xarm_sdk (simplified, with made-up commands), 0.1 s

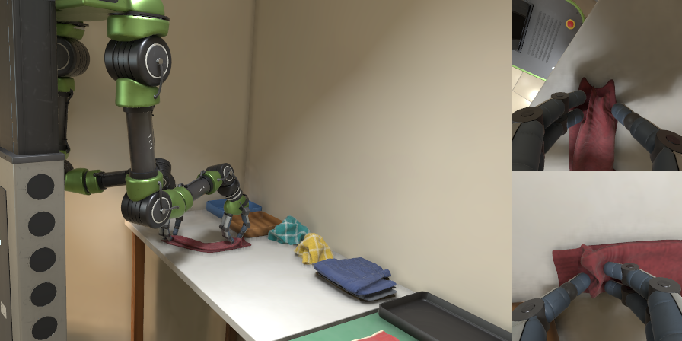R 517 -124 830, 0 0 -100, -98 19 0, 14, tips 0 -16 145, 12 16 146, -12 15 147. L 359 30 830, 1 0 -100, 93 36 0, 29, tips 0 26 147, 12 -20 148, -12 -22 148. Base. Camera -501 -1237 1376, 69 70 -20, 72 -69 6
right.set_servo_cartesian([516.7, -124.0, 830.4, -179.8, -0.1, -100.7])
right.set_gripper_position(97)
right.move_thumb(0.0, -15.9, 145.4)
right.move_index(11.5, 15.8, 146.2)
right.move_middle(-11.5, 15.4, 146.6)
left.set_servo_cartesian([359.1, 30.4, 829.6, 179.8, 0.3, 111.3])
left.set_gripper_position(199)
left.move_thumb(0.0, 25.5, 146.8)
left.move_index(11.5, -20.4, 148.2)
left.move_middle(-11.5, -21.7, 148.1)
base.move(0.0, 0.0, 0.0)

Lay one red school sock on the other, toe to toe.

right.set_servo_cartesian([519.3, -124.6, 830.8, -179.8, -0.1, -100.7])
right.set_gripper_position(271)
right.move_thumb(0.0, -29.3, 145.7)
right.move_index(11.5, 27.8, 146.7)
right.move_middle(-11.5, 28.0, 146.4)
left.set_servo_cartesian([359.1, 29.8, 830.1, 179.8, 0.3, 111.3])
left.set_gripper_position(451)
left.move_thumb(0.0, 43.3, 145.5)
left.move_index(11.5, -40.7, 147.0)
left.move_middle(-11.5, -42.4, 146.8)
base.move(0.0, -0.2, 0.0)
